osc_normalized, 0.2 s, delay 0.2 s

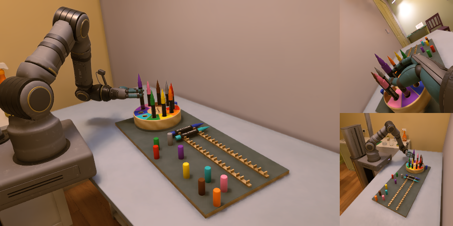R 451 186 138, 99 0 -16, 0 -100 1, 11, tips 13 27 104, 18 51 105, 4 52 105. Base. Camera 63 -745 474, 44 80 -40, 86 -51 -7

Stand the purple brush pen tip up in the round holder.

[0.001, 0.000, -0.031, 0.000, 0.000, 0.000, 1.00, 0.000, 0.000, 0.000, 0.000, 0.000, 0.000, 0.000, 0.000, 0.000, 0.000, 0.000, 0.000]
